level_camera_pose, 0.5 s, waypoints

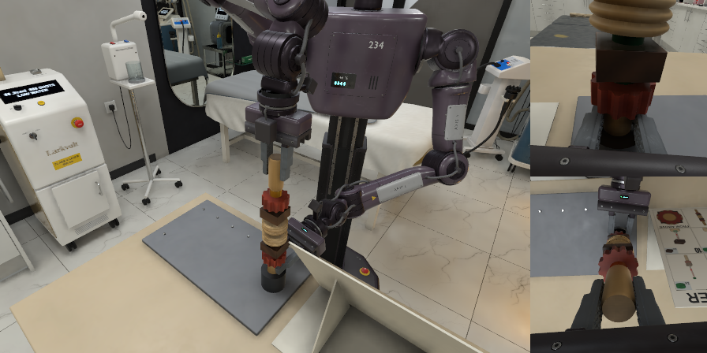R 23 309 502, 0 100 0, 80 0 -60, 29. L 25 569 503, -73 21 -65, -66 0 75, 29. Base. Camera 1448, 0 54 84, 100 -1 0
R506577376500600500580500440029 L506642376427521435434500575029 B500500500

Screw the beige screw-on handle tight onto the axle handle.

R506577376500600500580500440050 L506642376427521435433500574050
